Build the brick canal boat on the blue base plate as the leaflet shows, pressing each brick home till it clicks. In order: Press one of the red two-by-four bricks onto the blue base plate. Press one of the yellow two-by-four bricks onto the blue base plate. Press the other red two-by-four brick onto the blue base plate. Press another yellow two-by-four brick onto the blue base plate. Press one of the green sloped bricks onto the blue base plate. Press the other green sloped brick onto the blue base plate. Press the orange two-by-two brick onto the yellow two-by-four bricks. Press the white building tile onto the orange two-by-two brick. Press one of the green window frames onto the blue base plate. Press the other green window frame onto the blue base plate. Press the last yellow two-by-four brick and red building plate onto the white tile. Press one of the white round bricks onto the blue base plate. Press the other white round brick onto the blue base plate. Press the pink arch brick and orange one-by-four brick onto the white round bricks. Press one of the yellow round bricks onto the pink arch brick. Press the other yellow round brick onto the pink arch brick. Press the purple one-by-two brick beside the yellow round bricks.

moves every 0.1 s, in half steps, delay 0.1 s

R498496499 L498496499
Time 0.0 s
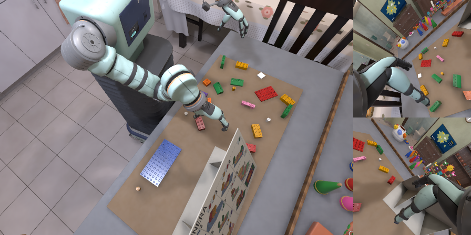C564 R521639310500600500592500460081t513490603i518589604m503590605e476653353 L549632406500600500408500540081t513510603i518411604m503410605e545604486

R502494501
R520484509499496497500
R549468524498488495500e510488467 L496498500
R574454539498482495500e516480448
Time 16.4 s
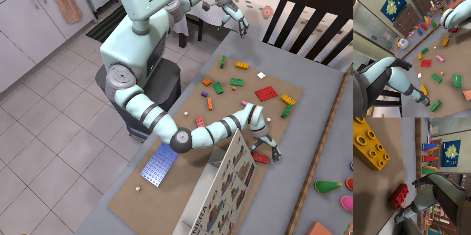C564 R580694295484581444596500472081t513490603i518589604m503590605e495650298 L549632406500600500408500540081t513510603i518411604m503410605e553610482

hold
R497496501
hold
R497498501t500502501i500498501m500497500
R497508501t500505501i500495501m500495500
R497520501m500495500
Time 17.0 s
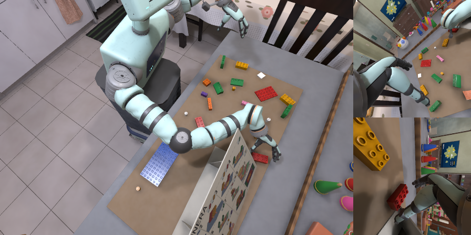C564 R580694295484581443596500472081t513491604i518588605m503588605e495650299 L549632406500600500408500540081t513510603i518411604m503410605e553610482

R498524499t500506500i500495500m500495500
R498524499t500506500i500495500m500495500
R497514501t500506500i500495500m500495500
Rt500506500i500495500m500495500
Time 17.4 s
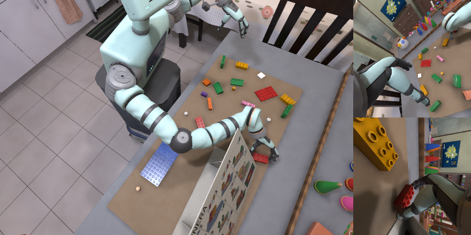C564 R580700295484581443596500472070t513499604i518580605m504582605e495653299 L549632406500600500408500540081t513510603i518411604m503410605e553610482

Rt500506500i500495500m500495500
Rt500506500i500495500m500495500
Rt500501500i500499500m500495500
Rt500504500i500498500m500499500
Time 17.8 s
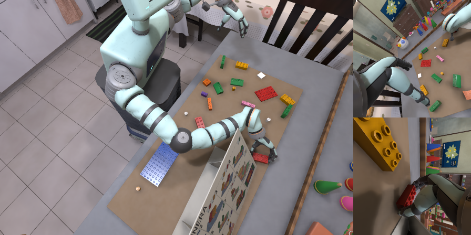C564 R580700295484581443596500472061t513503604i518576605m504576605e495653299 L549632406500600500408500540081t513510603i518411604m503410605e553610482

Rt500514500i500492500m500497500
Rt501523499i500487500m500495500
R496492500t501525498i500485500m500493499
R496488500i499484499m500491499
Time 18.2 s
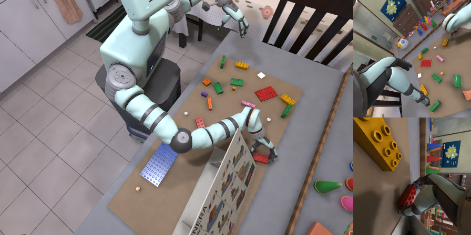C564 R580700295484581443596500472058t513505605i518576605m504576605e495653299 L549632406500600500408500540081t513510603i518411604m503410605e553610482

R497480501
R497472501
R498464499t501524497e505480498
R498460499
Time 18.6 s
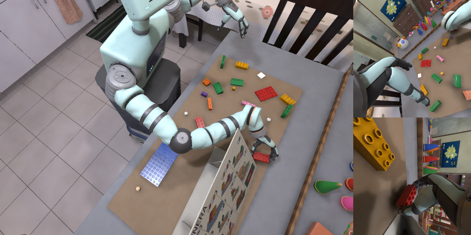C564 R580695295484581443596500472058t513505605i517575605m503576605e495650298 L549632406500600500408500540081t513510603i518411604m503410605e553610482

R497474501
R497488501
hold
hold
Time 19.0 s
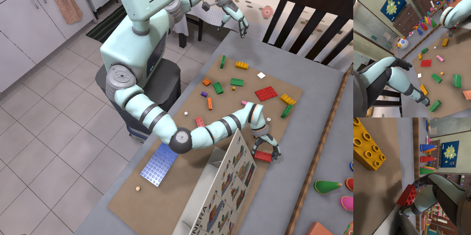C564 R580692295484581443596500472058t513505605i517575605m503576605e495648298 L549632406500600500408500540081t513510603i518411604m503410605e553610482

Rt502524497
Ri500488500
hold
hold
Rt501523497
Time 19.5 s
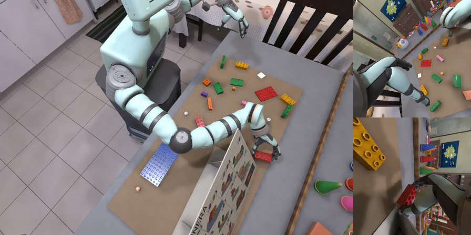C564 R580692295484581443596500472058t514505604i517576605m503576605e495648298 L549632406500600500408500540081t513510603i518411604m503410605e553610482

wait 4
R478502521
R455506543
R437508560
R425510572
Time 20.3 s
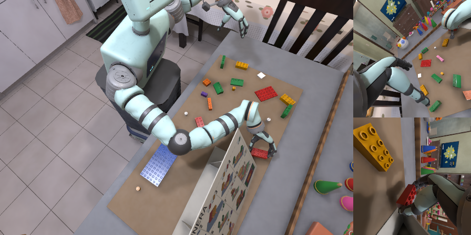C564 R574693301484581443596499472058t514505604i517576605m503576605e492651295 L549632406500600500408500540081t513510603i518411604m503410605e553610482

R421510577501502503500e491514496
R422508579e498510504
R423504582e507510510
R423498582
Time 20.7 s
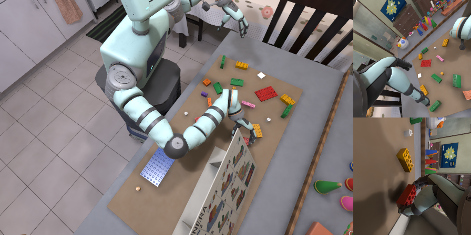C564 R557696318484581444596500472058t514505604i517576605m503576605e491653295 L549632406500600500408500540081t513510603i518411604m503410605e553610482

R427488582498500504500e528474521
R434484576e542430529
R452506549e533444525
R475530522
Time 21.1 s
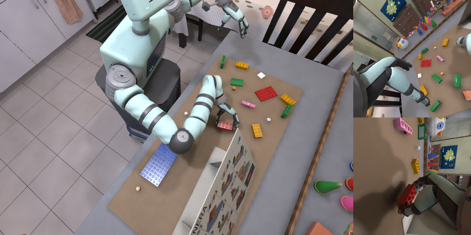C564 R543695334484580443596500473058t514505604i517576605m503576605e497644299 L549632406500600500408500540081t513510603i518411604m503410605e554610482

R490528509501502503500
R496514500
R497504501
R497500501
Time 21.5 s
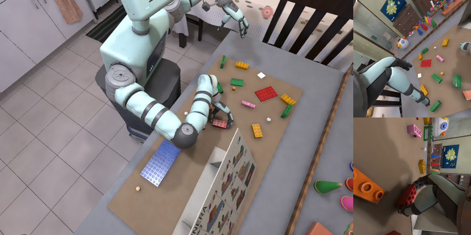C564 R541700336482580443596501472058t514505604i517576605m503576605e498646301 L549632406500600500408500540081t513510603i518411604m503410605e554610481

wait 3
Rt500512500i500494501m500496500
Rt500501500i500500501m500500501
Rt500499500i500501500m500501500
Rt500499500i500501500m500501500
Rt500498500i500502500m500502500
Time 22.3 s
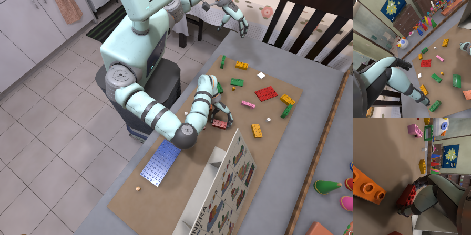C564 R541700336482580443596501472062t514503604i518578605m503578606e498646301 L549632406500600500408500540081t513510603i518411604m503410605e554610482

Rt500498500i500503500m500503500
Rt500491500i500507500m500508500
Rt499490500i500507500
Rt499493500i500503500m500504500
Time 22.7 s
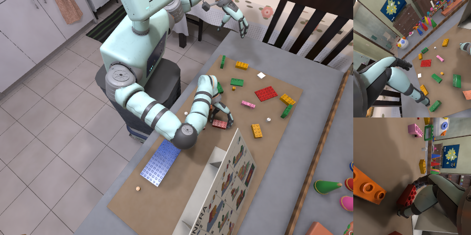C564 R541700336482580443596502472074t514497605i518584606m503583606e498646301 L549632406500600500408500540081t513510603i518411604m503410605e554610482

hold
R497496501
R497492501
R497486501
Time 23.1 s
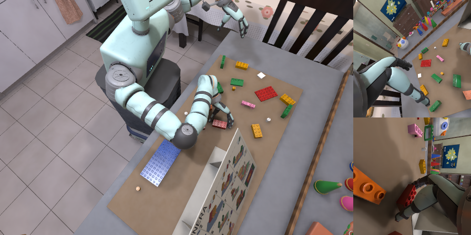C564 R541700336482580443596502472080t513493604i518585606m503585606e498646301 L549632406500600500408500540081t513510603i518411604m503410605e554610482

R497482501
R497478501
R498472499
R498476499
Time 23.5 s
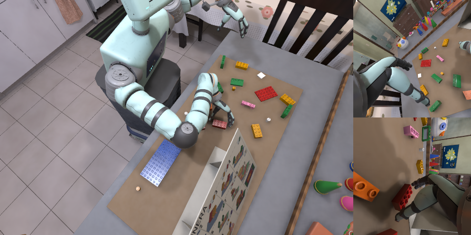C564 R541696336482580443596501472080t513493604i518585606m503585606e498642300 L549632406500600500408500540081t513510603i518411604m503410605e554610482

R496486500
hold
hold
hold
R500476504505502498500 L518496510
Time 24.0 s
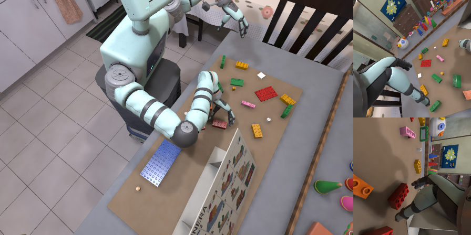C564 R541694336482580443596501472080t513493604i518585606m503585606e498640300 L549632406500600500408500540081t513510603i518411604m503410605e554610482

R504456511512502497500 L542496523500498500500
R515456531520502494500e500494500 L564498534
R524464550528504491500e509510510 L576500540500498500500
R529476559532506488500 L584504543501496498500
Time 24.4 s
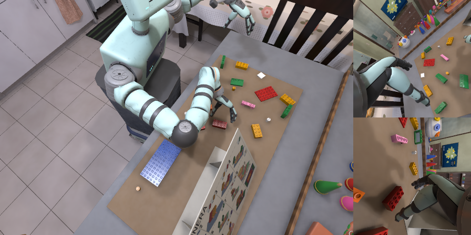C564 R544687341484587453596501470080t513493604i518585606m503585606e499638301 L560632411499600500408499539081t513510603i518411604m503410605e553618489

R531484559532504488500 L586506542e498552523
R532488558532504488500 L585504540501498498500e503554514
R529492559533504488500 L583504539501496498500
R529492559534504487500 L583504539
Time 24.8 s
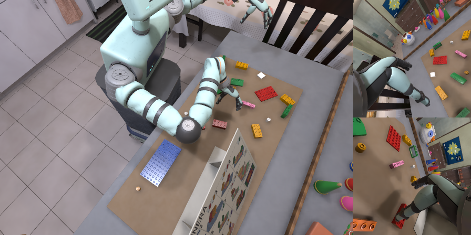C564 R551685355491597476594501467080t513493604i518585606m503585606e502643305 L580633421499600500407499537081t513510603i518411604m503410605e552628493

R528492556532504488500 L585504540501496498500
R522494545525504489500 L585504540499496497500
R513498530517502490500 L585504540e513540480
R505500513 L584504537502496496500e517536470
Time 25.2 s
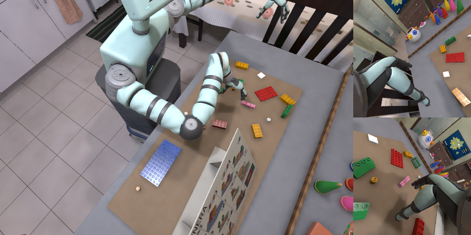C564 R558684367499600497593500464080t513493604i518585606m503585606e504648309 L599635430499600499406499535081t513510603i518411604m503410605e553635492

R499498502503500499500 L579504535e516526468
L562500527501498498500
L542500518501498498500
L521498507
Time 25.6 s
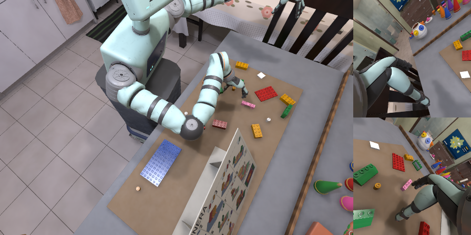C564 R558684368500600500593500464080t513493604i518585606m503585606e504648309 L615637437499600500406499533081t513510603i518411604m503410605e555639488

L504496500
hold
hold
hold
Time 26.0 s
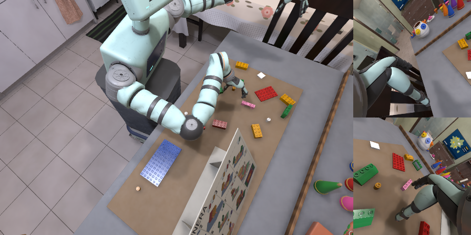C564 R558684368500600500593500464080t513493604i518585606m503585606e504648309 L617637438500600500405500533081t513510603i518411604m503410605e556639487

hold
L495494498
L493490497
hold
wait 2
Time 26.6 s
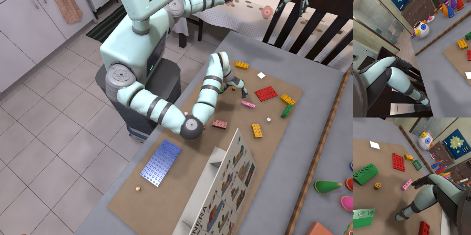C564 R558684368500600500593500464080t513493604i518585606m503585606e504648309 L617636438500600500405500533081t513510603i518411604m503410605e556639487

B499500498
B497501491
B494503480
B490505468
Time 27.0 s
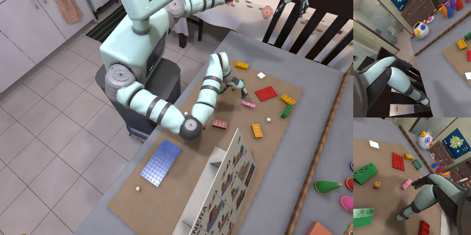C564 R557684366499600500593500462080t513493604i518585606m503585606e499648308 L617637435500600500406500534081t513510603i518411604m503410605e557639485

B487507457
B484508448
B482509441
L496496498 B480510434
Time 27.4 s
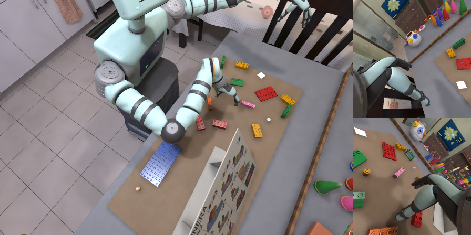C564 R545684356500600500586500450080t513493604i518585606m503585606e478648306 L614636415500600500412500547081t513510603i518411604m503410605e562638472

B478511428
B477512425
B477513423
B477513422
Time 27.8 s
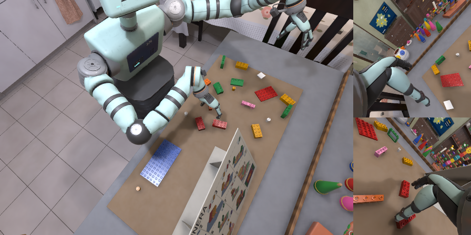C564 R523684342500600500573500432080t513493604i518585606m503585606e446648309 L603636385500600500424500565081t513510603i518411604m503410605e565638451

B477512425
B478511429
B480510433
B482509439
